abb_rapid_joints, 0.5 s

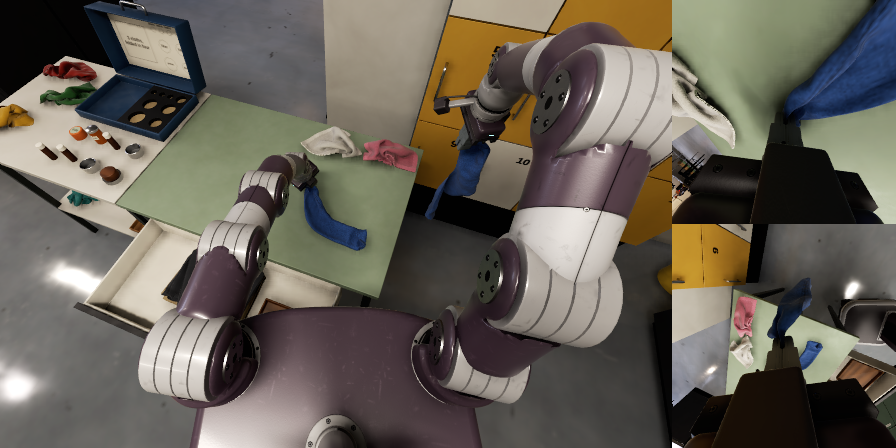R joints 13 14 20 88 1 42 68, 513 -294 521, 25 -5 -97, -96 -14 -24, 4. L joints -8 96 1 36 4 23 -127, 681 96 157, 41 -8 -91, -66 66 -35, 4. Torso joints 839. Base. Head 0 60. Camera 11 -1 1025, 50 0 -87, 0 -100 0
T_ROB_R: MoveAbsJ [13.3,14.4,19.7,88.4,0.9,42.4,68.4], vmax, fine, tool0;
T_ROB_R: g_MoveTo 3.9;
T_ROB_L: MoveAbsJ [-8.0,95.7,0.8,36.4,3.6,22.6,-127.4], vmax, fine, tool0;
T_ROB_L: g_MoveTo 3.6;
Set_torso [838.6];
Set_base [0.0,0.0,0.0];
Set_head [-0.1,60.0];

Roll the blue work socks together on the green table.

T_ROB_R: MoveAbsJ [13.4,14.3,19.8,88.5,0.9,42.2,68.3], vmax, fine, tool0;
T_ROB_R: g_MoveTo 0.0;
T_ROB_L: MoveAbsJ [-8.0,89.5,3.1,41.6,3.7,21.3,-127.4], vmax, fine, tool0;
T_ROB_L: g_MoveTo 37.4;
Set_base [-0.1,0.0,0.0];
